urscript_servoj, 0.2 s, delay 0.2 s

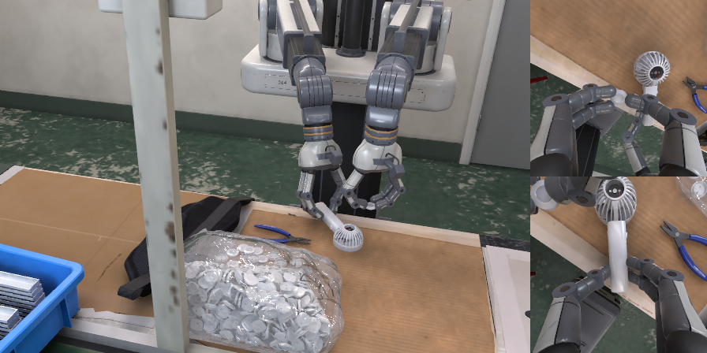R joints -18 84 93 6 -64 68, 607 33 24, 29 20 -94, 62 -79 2, 19, tips 0 -18 145, 12 18 146, -12 18 146. L joints -4 90 164 1 -90 124, 632 125 61, -1 -1 -100, 50 -87 0, 11, tips 0 17 130, 12 -11 131, -12 -13 131. Torso joints 549. Camera 1575 139 624, -85 -21 -48, -25 97 2
servoj([-0.3084, 1.4633, 0.093, 0.1113, -1.1217, 1.1801]) # right
rq_move(217) # right
set_thumb([0.000, -0.018, 0.145]) # right
set_index([0.012, 0.018, 0.146]) # right
set_middle([-0.012, 0.018, 0.146]) # right
servoj([-0.0736, 1.5671, 0.164, 0.0090, -1.5719, 2.1644]) # left
rq_move(232) # left
set_thumb([0.000, 0.017, 0.130]) # left
set_index([0.012, -0.011, 0.131]) # left
set_middle([-0.012, -0.013, 0.131]) # left
set_torso([0.549])

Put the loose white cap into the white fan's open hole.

rq_move(247) # right
set_thumb([0.000, 0.002, 0.136]) # right
set_index([0.012, 0.001, 0.140]) # right
set_middle([-0.012, 0.001, 0.140]) # right
servoj([-0.1211, 1.5691, 0.211, 0.0103, -1.5729, 2.2126]) # left
rq_move(255) # left
set_thumb([0.000, 0.013, 0.128]) # left
set_index([0.012, -0.008, 0.129]) # left
set_middle([-0.012, -0.009, 0.129]) # left
